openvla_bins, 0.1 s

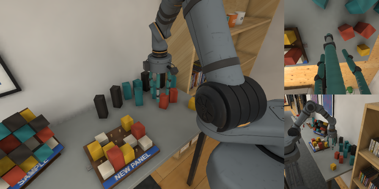R 83 -1 730, 5 82 57, 20 -57 80, 72. Base. Camera 557, -5 -82 -57

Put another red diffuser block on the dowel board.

137 121 140 128 130 129 144 128 128 128
